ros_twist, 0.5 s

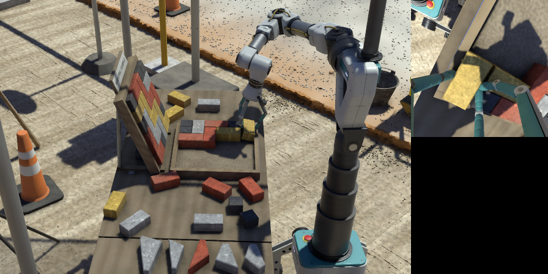R 390 -219 917, 21 -2 -98, 97 -8 21, 31, tips 0 -56 199, 5 2 198, -4 2 198. Base. Camera 646 1798 2288, -4 -82 -58, -100 5 0

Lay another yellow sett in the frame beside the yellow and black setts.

twist: {linear: {x: 0.000, y: 0.000, z: -0.005}, angular: {x: 0.00, y: 0.00, z: 0.00}}
gripper: {position: 0.030}
thumb: {thumb_x: 0.000, thumb_y: 0.000, thumb_z: 0.000}
index: {index_x: 0.000, index_y: 0.000, index_z: 0.000}
middle: {middle_x: 0.000, middle_y: 0.000, middle_z: 0.000}
cmd_vel: {linear: {x: 0.000, y: 0.000}, angular: {z: 0.000}}
